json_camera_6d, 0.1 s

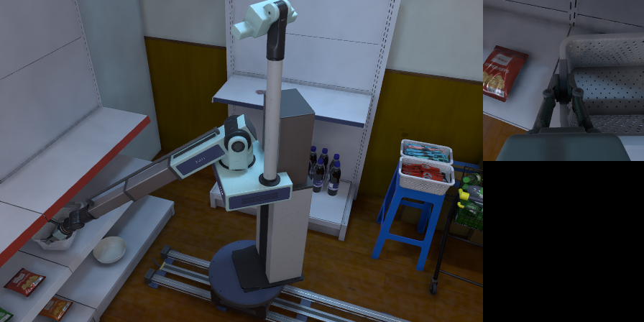R -956 395 2008, -76 51 40, 2 -60 80, 11. Base. Camera 1621, -1 -80 -60
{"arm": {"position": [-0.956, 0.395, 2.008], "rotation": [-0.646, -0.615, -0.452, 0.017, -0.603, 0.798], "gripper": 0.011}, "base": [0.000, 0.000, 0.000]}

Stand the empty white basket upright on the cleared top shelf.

{"arm": {"position": [-0.924, 0.378, 1.983], "rotation": [-0.645, -0.629, -0.434, 0.052, -0.602, 0.797], "gripper": 0.001}, "base": [0.000, 0.000, 0.000]}
